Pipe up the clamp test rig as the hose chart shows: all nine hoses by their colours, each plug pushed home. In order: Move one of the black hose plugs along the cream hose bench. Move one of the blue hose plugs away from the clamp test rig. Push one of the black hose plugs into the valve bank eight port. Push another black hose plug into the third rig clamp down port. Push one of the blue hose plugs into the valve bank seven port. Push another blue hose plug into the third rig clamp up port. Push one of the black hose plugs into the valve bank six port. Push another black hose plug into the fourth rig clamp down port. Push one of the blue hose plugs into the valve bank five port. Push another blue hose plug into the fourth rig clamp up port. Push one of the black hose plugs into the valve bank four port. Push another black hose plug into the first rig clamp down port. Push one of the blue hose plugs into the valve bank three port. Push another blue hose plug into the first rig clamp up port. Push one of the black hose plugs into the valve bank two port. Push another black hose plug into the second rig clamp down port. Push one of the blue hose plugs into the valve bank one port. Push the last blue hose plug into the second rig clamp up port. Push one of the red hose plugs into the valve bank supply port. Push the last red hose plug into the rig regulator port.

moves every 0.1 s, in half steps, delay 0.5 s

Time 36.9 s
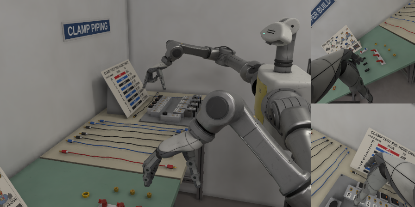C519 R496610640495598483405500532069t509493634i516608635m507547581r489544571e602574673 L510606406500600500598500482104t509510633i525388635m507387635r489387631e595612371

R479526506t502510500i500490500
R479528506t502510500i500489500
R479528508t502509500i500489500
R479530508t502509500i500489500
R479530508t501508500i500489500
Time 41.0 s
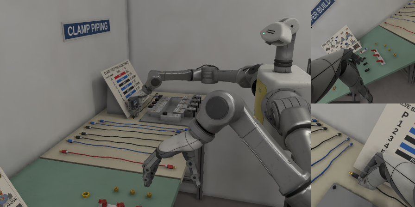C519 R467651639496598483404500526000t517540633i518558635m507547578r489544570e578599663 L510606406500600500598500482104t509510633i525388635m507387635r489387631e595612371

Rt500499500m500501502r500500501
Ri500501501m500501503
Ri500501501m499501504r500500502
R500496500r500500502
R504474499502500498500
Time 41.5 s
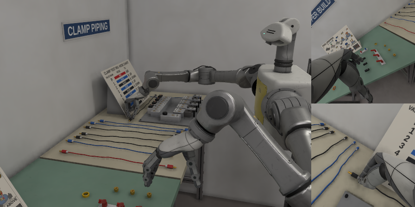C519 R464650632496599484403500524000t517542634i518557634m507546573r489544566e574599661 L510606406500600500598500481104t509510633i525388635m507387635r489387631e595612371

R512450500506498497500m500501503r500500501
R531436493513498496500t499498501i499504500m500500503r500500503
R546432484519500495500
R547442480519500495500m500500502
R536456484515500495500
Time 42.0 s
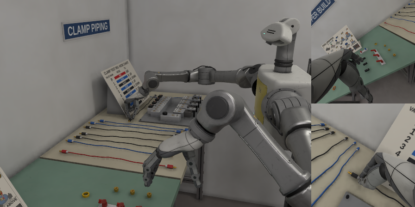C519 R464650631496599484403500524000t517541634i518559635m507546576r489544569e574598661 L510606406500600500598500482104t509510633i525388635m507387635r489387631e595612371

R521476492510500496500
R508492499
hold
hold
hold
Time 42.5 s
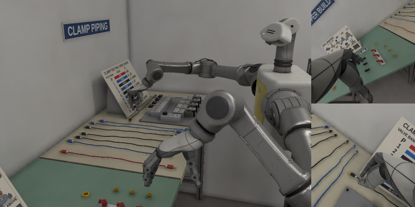C519 R473635628499600497403499523000t517539635i517562635m507547580r489544572e576587664 L510606406500600500598500482104t509510633i525388635m507387635r489387631e595612371

Rt499495501i499508502
Rt496480502i498524503
Rt494464501i498539501
Rt493459498i499540497
Rt495470496i501526496
hold
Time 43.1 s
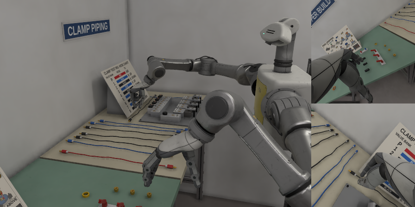C519 R474633628500600500403500523000t516538635i517563635m507547580r489544572e576586664 L510606406500600500598500482104t509510633i525388635m507387635r489387631e595612371

hold
hold
R500500502t500503501i500495501
R500504502t501507501i500491501
R498506502t502510501i500489501
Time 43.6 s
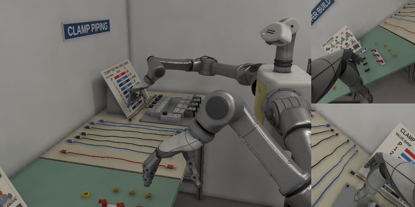C519 R474633628500600500403500523070t509492634i516610635m507547580r489544572e576586664 L510606406500600500598500482104t509510633i525388635m507387635r489387631e595612371

R499506504t502510500i500490500
R497506505t502509499i500490498
R497506505t502509498i500490495
R499506504t502510495i500490492
R499506504t502510492i500490490
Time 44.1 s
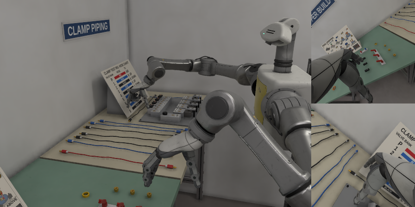C519 R474634628500600500403500523064t509495634i516604635m507547580r489544572e576586663 L510606406500600500598500482104t509510633i525388635m507387635r489387631e595612371

R497508505t502510490i500490493
R497508505t502509493i501491497
R497508507t502509497i501490500
R497508507t501507499i501495500
R499506504t501505500i501495500
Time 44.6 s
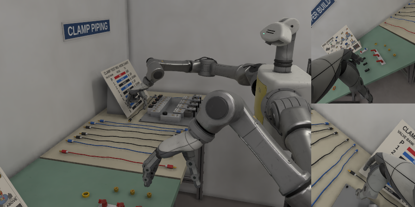C519 R473636629500600500403500523036t513513629i516585627m507547580r489544572e575588663 L510606406500600500598500482104t509510633i525388635m507387635r489387631e595612371

R499506504t500504500
R499506504t501504500
R499506504t500501500
R499506504t500503499i500496499m500500499r500500499
R499506504t500501500i499500500m500501500
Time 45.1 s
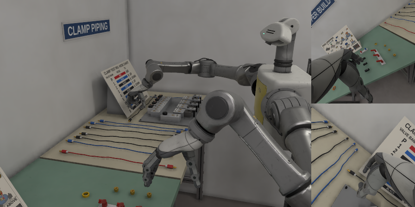C519 R471639630500600500403500523018t516525622i518573624m507547580r489544572e575589663 L510606406500600500598500482104t509510633i525388635m507387635r489387631e595612371

R499506504t500502500
R499504504m500500501
R498504502r500500501
R498504502
hold
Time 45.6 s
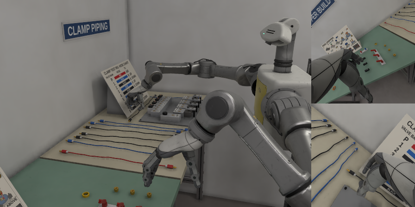C519 R470641631500600500403500523012t516529622i518569623m507547579r489544571e574590662 L510606406500600500598500482104t509510633i525388635m507387635r489387631e595612371

R500502502
hold
hold
R502498502
hold
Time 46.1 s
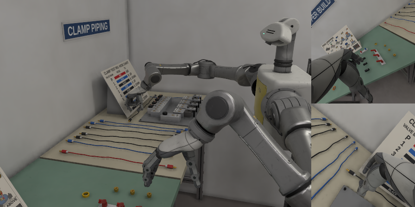C519 R469642632500600500403500523012t516530622i518571624m507547580r489544572e574591662 L510606406500600500598500482104t509510633i525388635m507387635r489387631e595612371

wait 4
R502498502
hold
R502498502
hold
hold
R495506493
R487516482
R479524475500502500500
R477528474
R482530479502502502500
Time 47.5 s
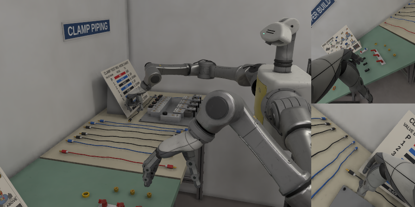C519 R469642633500600500403500523012t516530622i518571624m507547580r489544572e574591662 L510606406500600500598500482104t509510633i525388635m507387635r489387631e595612371

R489530484e485528484
R497526492e490522490
R500522500e497516494
R503510504
R503504504m500501500
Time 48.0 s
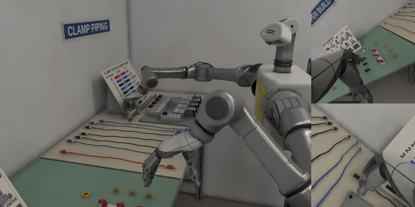C519 R464649627500600500403500524012t516530622i518571624m507547580r489544572e568594658 L510606406500600500598500482104t509510633i525388635m507387635r489387631e595612371

R503502504
hold
Rt500502500i500498500
Rt501505500i501494500
hold
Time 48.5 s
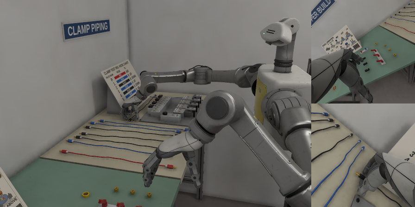C519 R463653626500600501403499524012t516530622i518571624m507547580r489544572e567598657 L510606406500600500598500482104t509510633i525388635m507387635r489387631e595612371

Rt501505500i501494500
Rt501505500i501494500
Rt501505500i501494500
Rt500501500i500498499
Rt500503498i500496497r500500499
Rt500505498i500495497m500500497r500500497
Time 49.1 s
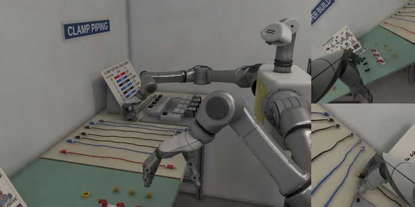C519 R463653626500600501403499524005t517535622i519565624m507547580r489544572e567598657 L510606406500600500598500482104t509510633i525388635m507387635r489387631e595612371

hold
Rt500505499m500500496r500500497
Rt500505499m500500497r500500497
Rt500505499m500500497r500500497
R503498504t500504499m500500498r500501497
R502486502
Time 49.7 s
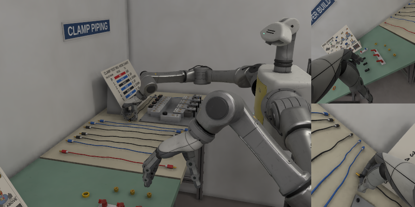C519 R463653626500600501403499524000t518538622i519562623m507547578r489544570e567598657 L510606406500600500598500482104t509510633i525388635m507387635r489387631e595612371

R502468502
R502448498t500505498i501495498m500500498r500500499
R500436490t500503499i500497499
R495440462498494500500
R490452431500490500500t500504499
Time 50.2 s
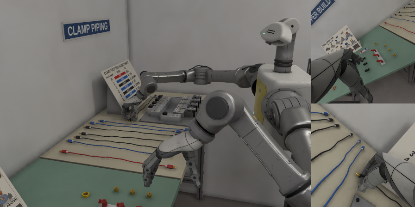C519 R463653626500600501403500525000t518538622i519562623m507547573r489545565e567597657 L510606406500600500598500482104t509510633i525388635m507387635r489387631e595612371

R485472411500488498500t500504499m500500501
R484488405500488498500
R485498403500486500500t500503499
R485498403500486500500
R485496401498486500500
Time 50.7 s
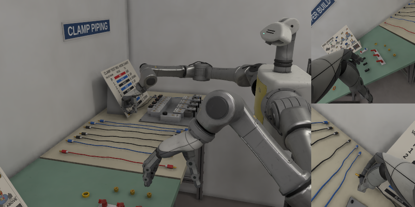C519 R463640621499600500402499522000t518538622i519562624m507547571r489545564e564591655 L510606406500600500598500482104t509510633i525388635m507387635r489387631e595612371

R485498403500486502500t500504498
R485500403500486502500e456512445
R485498403498486500500e457512442
R485498403498486500500e459508440
R485498405500486502500e458506434
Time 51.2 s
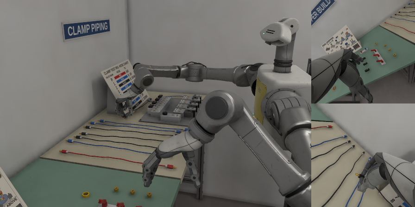C519 R458638595500600500401500510000t518538622i519562624m507547572r489545564e552591644 L510606406500600500598500482104t509510633i525388635m507387635r489387631e595612371

R487498403500486502500
R487498405500486500500
R485498405500486500500
R485498403498486502500
R487498403498486502500t500505498i501496498m500501499
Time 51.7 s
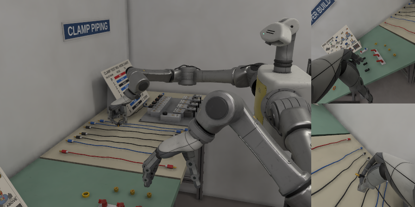C519 R453638572500600500400500499000t518538622i519562624m507547572r489545564e543593632 L510606406500600500598500482104t509510633i525388635m507387635r489387631e595612371

R492496406498486502500t500506498i501495498m500501498r500501499
R513496410500484502500t500506498i501494498m500501497r500501498
R541498420500484502500t500507497r500501497e491512461
R569498443498484502500t500506498m500500498
R588498466498484500500t500506498i501495498
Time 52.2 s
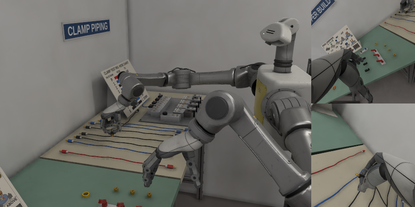C519 R448638543500600500401500485000t518538622i519562624m507547572r489545564e532592610 L510606406500600500598500482104t509510633i525388635m507387635r489387631e595612371

R598498481500484500500t500506498
R601498484500486498500t500507497i501494497
R601498484500486498500t500508497i501493497r500501499
R601498484500486498500t500508497e510514525
R601500486500486498500t500508497m500501499
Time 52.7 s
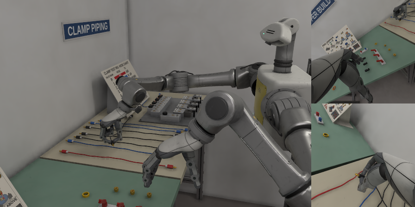C519 R455638523499600501404500472000t518538622i519561624m507548569r489546561e530593602 L510607406500600500598500482104t509510633i525388635m507387635r489387631e595612371

R601500486500486498500t500508497
R601498486502486498500t500508497
R601500486501486496500t500508497
R601500484501486496500t500508497e500506500
R601502484502486498500t500508497e499512494
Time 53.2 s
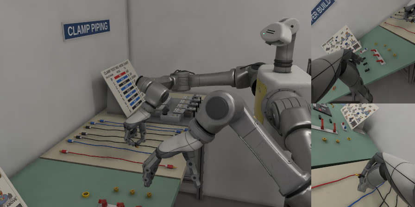C519 R483638517498600500409499458000t518538622i519561624m507548568r489547560e533596612 L510606406500600500598500482104t509510633i525388635m507387635r489387631e595612371

R601506484502488500500t500508497e497514484
R601514484502490500500t500508497
R599526487504494501500t500508497
R595538487507496503500t500508497
R587548489509498505500t500508497
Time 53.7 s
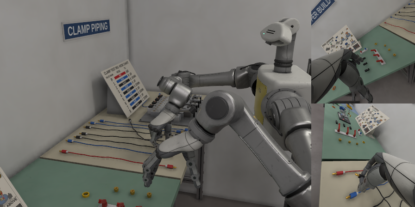C519 R509638513499600500415499447001t518538622i519561624m507549567r489547560e534597614 L510606406500600500598500482104t509510633i525388635m507387635r489387631e595612370

R580556492511498504500t500508497e493534446
R561562500511500506500t500508497e498540454
R540566507512500508500t500508497e502538467
R522558512509500507500t500508497e507530481
R510546512509500505500t500508497
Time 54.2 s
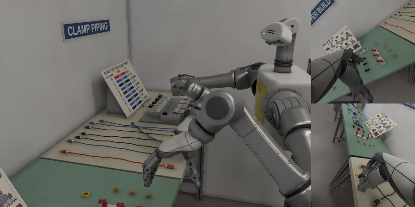C519 R534645509496600503419499442001t518538622i519561624m507549567r489547560e532601605 L510606406500600500598500482104t509510633i525388635m507387635r489387631e595612371

R503526508t500508497
R503508504502500502500t500506498i501496498
Rt499504498i500498499m500499501r500499501
Rt499504498m500499503r500499502
Rt499503499i500498499m500499502
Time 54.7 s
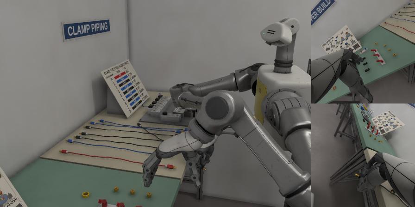C519 R545660510491599512419500442000t518538622i519561624m507549567r489547560e532609598 L510606406500600500598500482104t509510633i525388635m507387635r489387631e595612370

Rt500501500i501499500m500501500r500501500
Rt500499500i500499500m500501498r500501498
Ri500501500
Rt500499500r500500499
Rt500499500i500502500
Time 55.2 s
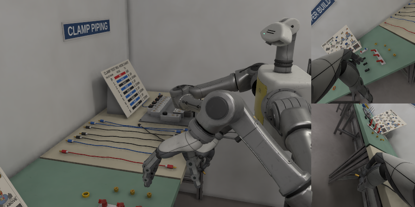C519 R545663511490598514419500442000t518539622i519562624m507548569r489546561e532610597 L510606406500600500598500482104t509510633i525388635m507387635r489387631e595612371

Rt500497500i500503500r500500501
Rt499493500i499507500m500499505r500498505
Rt499493500i499508499m500498508
Rm500498508r500499506
Rm500500506r500499506
